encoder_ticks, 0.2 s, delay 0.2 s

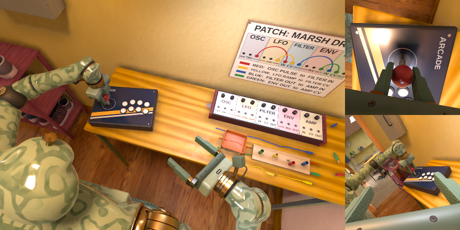R joints -1 47 62 144 -74 83 -23, 318 -267 328, 49 86 -12, 80 -50 -33, 110. L joints 99 32 -83 92 -132 118 107, 544 151 102, 0 0 -100, 100 -6 0, 32. Torso joints 241. Base. Camera 141 -281 897, 44 13 -89, 24 -97 -2
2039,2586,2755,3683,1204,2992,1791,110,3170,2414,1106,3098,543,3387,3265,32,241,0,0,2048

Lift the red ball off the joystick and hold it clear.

2041,2588,2756,3682,1206,2991,1792,110,3112,2401,1196,3093,438,3482,3763,0,240,0,0,2048
